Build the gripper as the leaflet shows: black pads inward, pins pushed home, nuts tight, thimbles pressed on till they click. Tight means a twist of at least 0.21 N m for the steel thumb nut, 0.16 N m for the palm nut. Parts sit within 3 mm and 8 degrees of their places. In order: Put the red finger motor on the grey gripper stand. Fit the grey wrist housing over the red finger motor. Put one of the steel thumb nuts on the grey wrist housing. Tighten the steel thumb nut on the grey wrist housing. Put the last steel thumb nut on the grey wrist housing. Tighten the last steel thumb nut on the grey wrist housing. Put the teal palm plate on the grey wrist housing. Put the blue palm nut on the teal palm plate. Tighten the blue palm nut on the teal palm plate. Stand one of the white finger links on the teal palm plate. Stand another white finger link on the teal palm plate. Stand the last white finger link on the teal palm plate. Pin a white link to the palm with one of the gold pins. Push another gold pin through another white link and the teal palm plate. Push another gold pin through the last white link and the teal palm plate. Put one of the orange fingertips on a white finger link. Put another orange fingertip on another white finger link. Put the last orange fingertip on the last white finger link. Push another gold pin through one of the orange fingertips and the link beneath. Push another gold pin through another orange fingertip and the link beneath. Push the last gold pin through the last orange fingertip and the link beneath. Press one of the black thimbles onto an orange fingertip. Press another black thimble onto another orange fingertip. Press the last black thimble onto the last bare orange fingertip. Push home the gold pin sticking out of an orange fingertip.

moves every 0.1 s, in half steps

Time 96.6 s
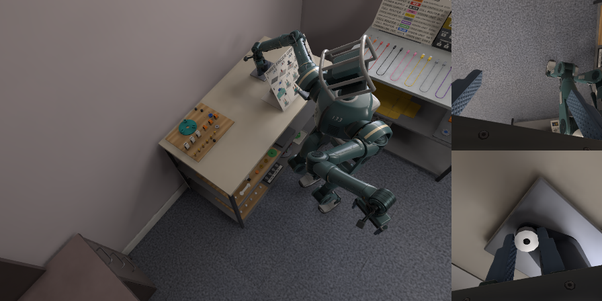C559 R503884630502600500488501599028e557793596 L592800332501600499452501588110e552779388

R502500501500514500500e500500500
R500500500498436501500
R500500500498396501500e513512500
R498500501498388501500
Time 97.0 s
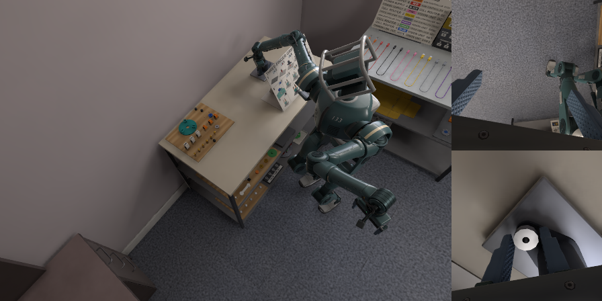C559 R503884631503600500463501593034e558794596 L592800332501600499452501588110e552779388

R500500500499388502500
R500500500498390501500e511514501
R500498500498390501500
R498500501498388501500
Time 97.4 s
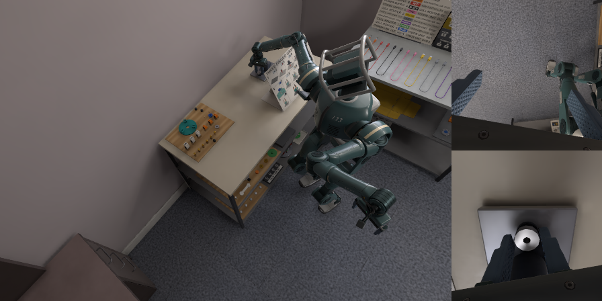C559 R503884631503600500407502536034e559797596 L592800332501600499452501588110e552779388

R500500500498388501500
R499500498498404501492
R500500500498480501500e506508500
R500500500500562500500
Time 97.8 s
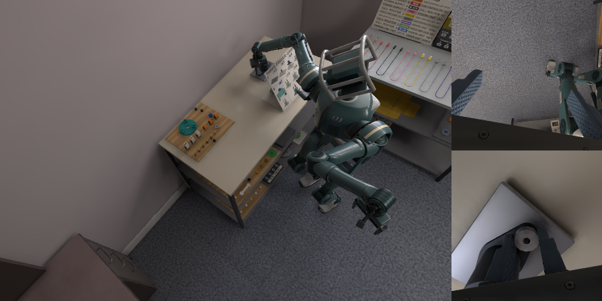C559 R503884630502600500402502482029e560798597 L592800332501600499452501588110e552779388

R502500501501604498500
R502500499501612498500
R502502499503612497500e496494499
R502502499503610497500
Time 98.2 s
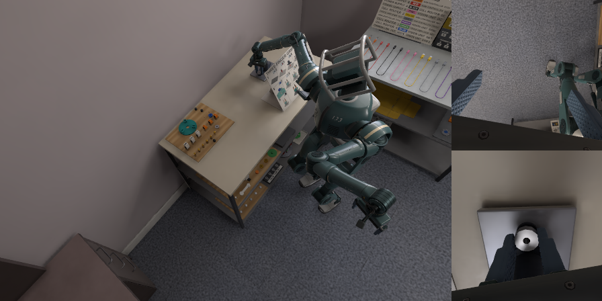C559 R503884630502600500417502556028e559796596 L592800332501600499452501588110e552779388

R502502499501610498500
R502502499502612499500
R502502499503612497500e495488497
R502502501501596498506
